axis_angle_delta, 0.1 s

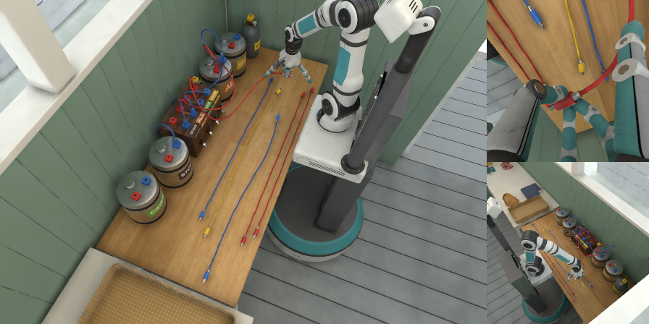R 340 -239 196, 6 -5 -100, 21 -98 6, 13, tips 0 -14 145, 97 -32 142, 7 13 145, -7 13 146, -112 -36 129. Base. Camera 66 958 1395, 20 -47 -86, -92 -38 0

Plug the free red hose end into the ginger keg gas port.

position: -1.1 -2.5 4.2; rotation: -0.05 -0.15 -0.99 19.8; gripper: 2.1; thumb: 0.0 3.3 -2.8; index: 0.3 -0.1 -0.2; middle: -1.7 -2.6 -2.3; ring: 1.8 -2.8 -2.5; little: 0.0 0.0 -0.1
base: 0.0 0.0 0.0
